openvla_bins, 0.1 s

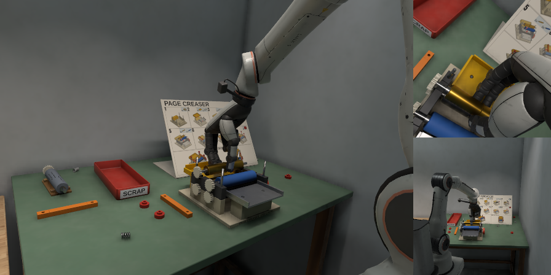R 52 83 764, 8 100 -1, -62 6 78, 22, tips 22 44 176, 33 88 177, 9 88 178, -14 61 79, -31 60 72. Base. Camera 335, 8 -98 -20

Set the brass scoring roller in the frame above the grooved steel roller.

129 130 129 128 128 128 14 128 128 128 128 128 128 128 128 128 128 128 128 128 128 128 128 128 128
